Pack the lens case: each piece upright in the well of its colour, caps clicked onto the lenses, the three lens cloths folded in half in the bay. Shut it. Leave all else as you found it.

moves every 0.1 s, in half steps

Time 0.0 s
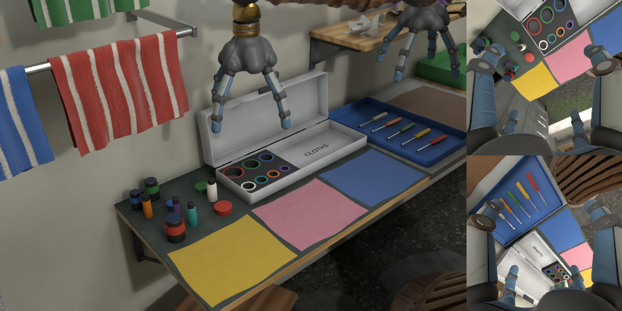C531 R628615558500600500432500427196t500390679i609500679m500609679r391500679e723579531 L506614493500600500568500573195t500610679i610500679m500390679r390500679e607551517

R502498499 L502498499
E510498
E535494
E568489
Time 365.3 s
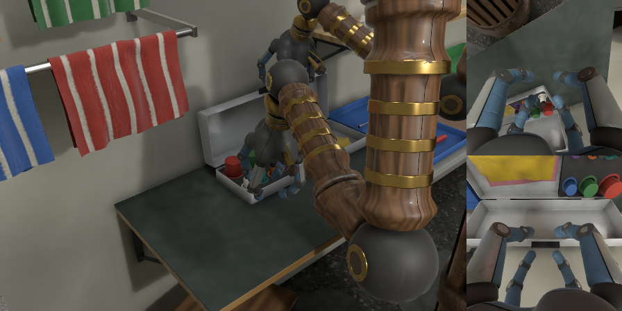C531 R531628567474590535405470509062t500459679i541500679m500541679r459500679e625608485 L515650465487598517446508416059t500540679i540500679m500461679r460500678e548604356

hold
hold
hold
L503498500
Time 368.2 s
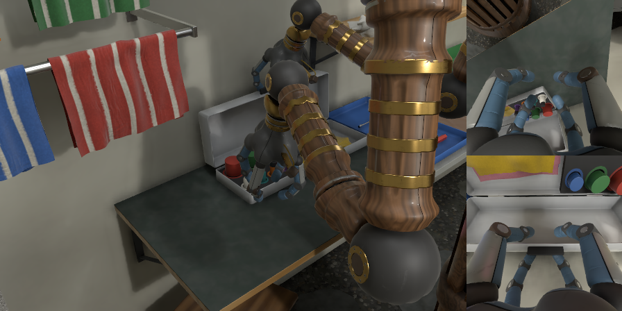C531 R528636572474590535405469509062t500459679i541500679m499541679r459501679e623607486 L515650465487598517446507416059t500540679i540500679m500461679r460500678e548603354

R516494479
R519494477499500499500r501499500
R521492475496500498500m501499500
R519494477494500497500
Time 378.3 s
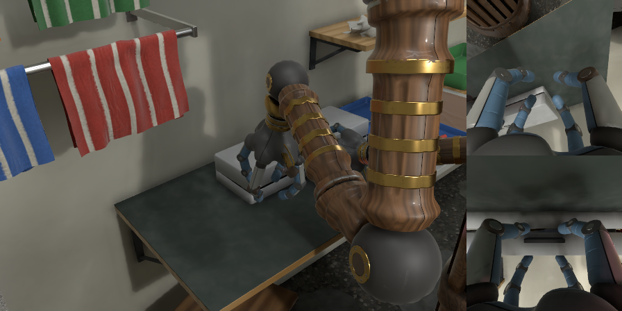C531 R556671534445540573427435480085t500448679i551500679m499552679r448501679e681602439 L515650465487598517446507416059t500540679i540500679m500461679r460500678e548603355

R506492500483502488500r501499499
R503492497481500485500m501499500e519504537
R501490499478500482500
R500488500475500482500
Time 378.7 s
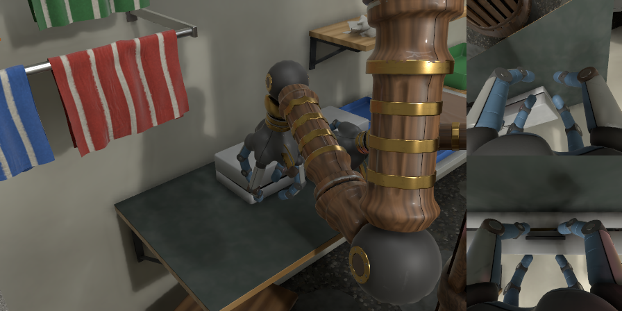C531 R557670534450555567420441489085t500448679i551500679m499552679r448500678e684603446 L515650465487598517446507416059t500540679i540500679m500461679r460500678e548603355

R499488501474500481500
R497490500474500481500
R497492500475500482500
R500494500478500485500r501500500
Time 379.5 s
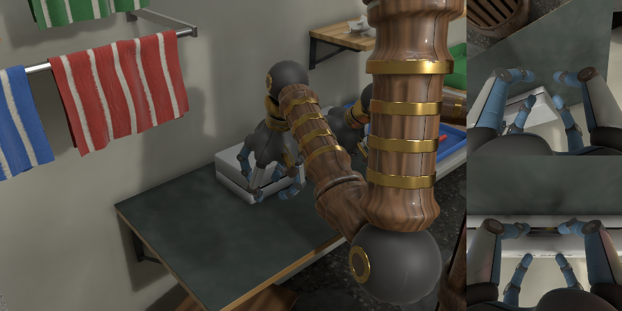C531 R557667533462578550410455501085t500448679i551500679m499552679r447500679e678606454 L515650465487598517446507416059t500540679i540500679m500461679r460500678e548603355

R501504501m503498499
R501506501
R503510500
R503512500m503498500
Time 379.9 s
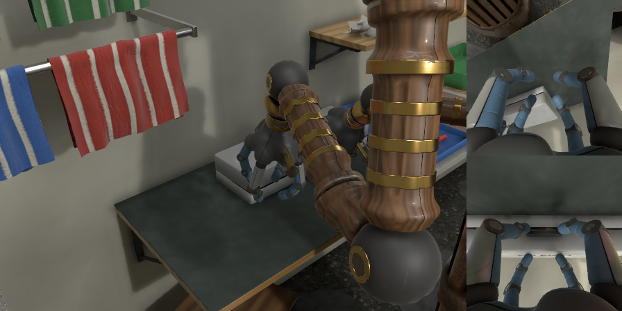C531 R557668533462577551411455501085t500448679i551500679m499552678r447501679e678606454 L515650465487598517446507416059t500540679i540500679m500461679r460500678e548603355

R503514500r503498500
R503516503
R503516503
R503514503m503499500r503498499
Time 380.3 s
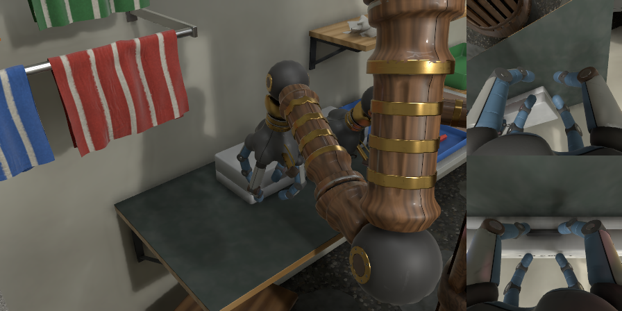C531 R557669533461577551411455500084t500448679i551500679m500552678r447501679e678606454 L516650465487598517446507416059t500540679i540500679m500461679r460500678e548603355

R503518503
R503520503m503499501
R503522503
R503524503m504498501r505497499
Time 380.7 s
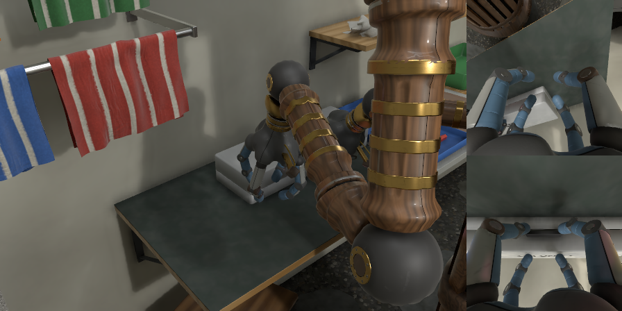C531 R557669532460576552411454500086t500448679i551500679m498553678r446501679e679606454 L516650465487598517446507416059t500540679i540500679m500461679r460500678e548603355

R500500503499500499500m505498501r506497500
R500498503497500497500m506496501r507496500
hold
hold
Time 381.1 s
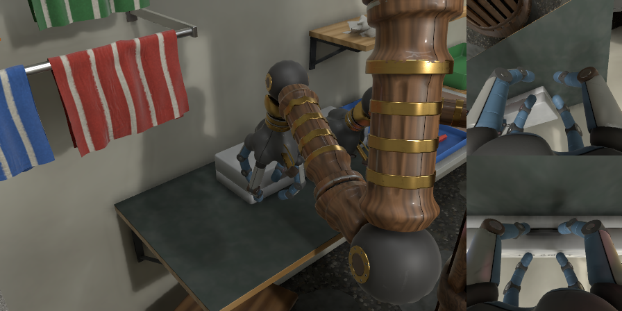C531 R557668533460576551411454500084t500448679i551500679m502551679r450499679e679606454 L515650465487598517446507416059t500540679i540500679m500461679r460500678e548603355

Rr503499500
Rm502499500
R506502500496502496500t500496500i505500500m501504500r497500500 Lt500505500i505500500m500495500r495500500
R507494496t500490500i510500500m501511500r490500500 L501496499t500511500i510500500m500489500r490500500
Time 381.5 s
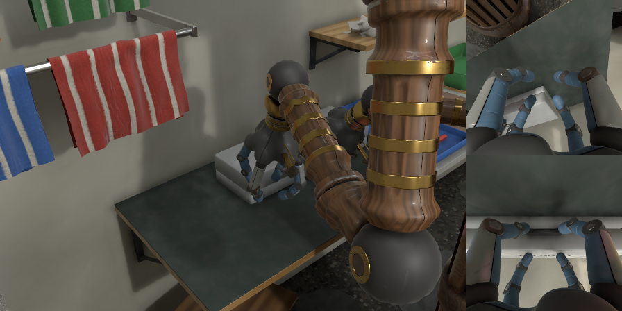C531 R557668532462578550410456501088t500446679i554500679m502553680r449499679e679606454 L515650465487598517446507416064t500542679i542500678m500458679r458500678e548603355

R512482492497502497500t500486500i515500500m501518499r482500499 L503492497t500515500i515500500m500484500r485500500
R522468488496502498500t500483500i518500500m498519499r479501500 L504488493t500517500i517500500m500482500r483500500
R534460484493502496500t500483500i519500500m498518499r480501500 L506482486t500517500i518500500m500482500r482500500
R546454482489500491500t500482500i519500500m498517500r482501500 L506476483t500518500i519500500m500482500r481500500
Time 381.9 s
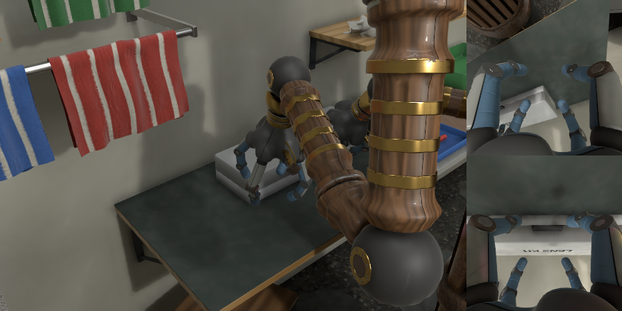C531 R563661529465581547409458503130t500425679i574500679m501575679r425500679e681605452 L516647463487598517446507416106t500563679i562500679m500438679r438500679e549603354

R552450482486500488500t500483500i518500500m499518500r482501500 L505474482t500518500i519500500m500481500r481500500
R556450481486502488500t500484500i518500500m499518500r482500500 L506474480t500518500i519500500m500481500r481500500
R554452479486502488500t500485501i518500500m500518500r482500500 L508474482t500517500i519500500m500481499r481500500
R554454482483500488500t500483500i518500500m500518500r482500500 L505478482t500516500i519500500m500482499r481500500
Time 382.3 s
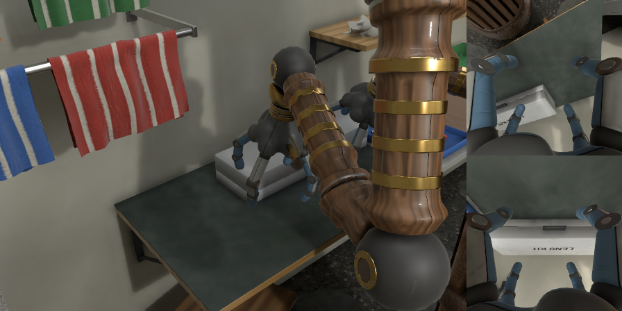C531 R575651524472588538406467508174t500404679i597500679m500597679r403500679e686603450 L517641459487598517446507416151t500586679i585500679m500415679r415500679e549601351

R557458485485500490500t500485500i516500500m500516500r484500500 L503480483t500519500i518500500m500482500r482500500
R556464486486502488500 L502484487t500518500i518500500m500482500r482500500
R556466486486502488500 L503486489t500515500i516500500m500484500r484500500
R556466486486502488500t500498500 L502486487
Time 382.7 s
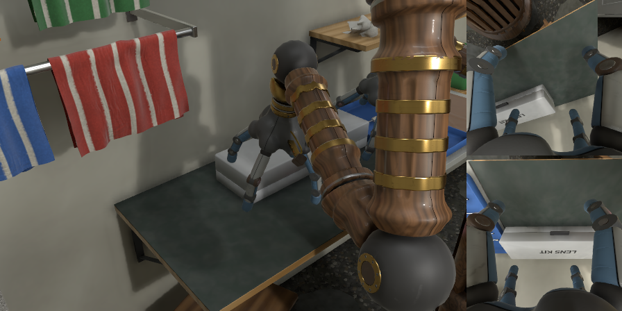C531 R587642521479594528404475511196t500391679i610500679m500610679r390500679e688602449 L518638457487598517446507416195t500608679i608500679m500392679r392500679e549601349

R557468488486500488500r501500500 L502486487
R557468488486500488500 L502488487t500502500
R547472489488502490500 L502490490t500501500
R526486495 L500494494
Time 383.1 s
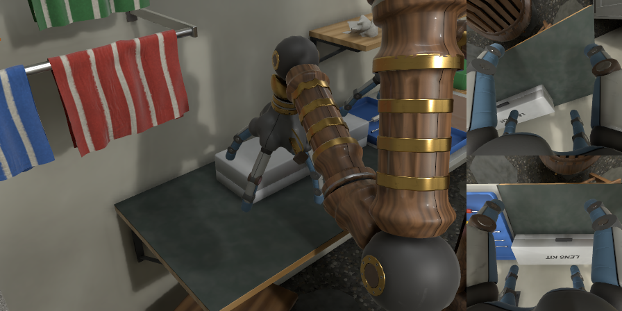C531 R597637518485597520402482513196t500390679i610500679m500610679r391500679e688602447 L518636454487598517446507416195t500610679i610500679m500390679r390500679e550600347

hold
hold
hold
hold
hold
